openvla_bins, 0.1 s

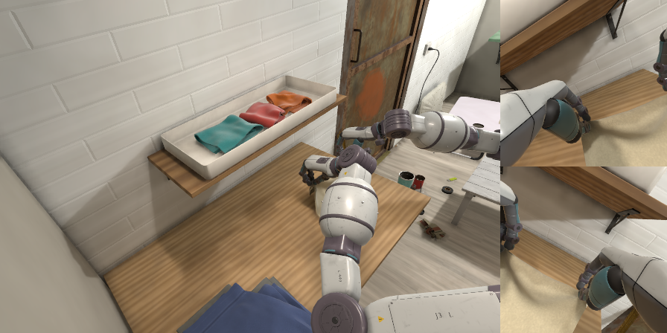R 394 -47 1168, -13 72 68, -69 -56 46, 0, tips 22 53 151, 33 68 154, 5 69 154. L 242 55 1057, -1 62 78, 78 49 -39, 0, tips 25 -53 151, 33 -71 155, 6 -66 153. Base. Camera 844, -11 -78 -61

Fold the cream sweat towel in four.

124 130 136 127 129 129 0 128 128 128 128 128 128 128 128 128 125 130 135 127 129 127 1 128 128 128 128 128 128 128 128 128 128 128 128
